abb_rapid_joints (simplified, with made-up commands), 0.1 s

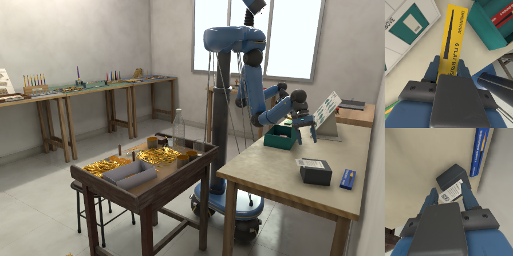R joints 48 11 121 0 -108 -120, 384 -554 149, 27 -30 -92, 90 -26 35, 58. L joints -5 -18 140 26 -99 -50, 359 98 111, 30 -45 -84, -89 -46 -7, 45. Torso joints 634. Base. Camera 136 -1874 596, -23 92 -30, 97 25 2
T_ROB_R: MoveAbsJ [48.2,10.8,121.1,0.2,-108.2,-119.7], v10, fine, tool0;
T_ROB_R: g_MoveTo 57.9;
T_ROB_L: MoveAbsJ [-4.7,-17.9,139.9,25.6,-99.3,-49.8], v10, fine, tool0;
T_ROB_L: g_MoveTo 44.8;
Set_torso [634.3];
Set_base [0.0,0.0,0.0];

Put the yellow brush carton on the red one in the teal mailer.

T_ROB_R: MoveAbsJ [45.7,22.3,103.8,-0.9,-110.7,-124.3], v800, fine, tool0;
T_ROB_L: MoveAbsJ [-6.8,-18.9,140.4,31.6,-103.3,-64.8], v300, fine, tool0;
T_ROB_L: g_MoveTo 42.8;
Set_base [-0.1,-0.2,0.0];
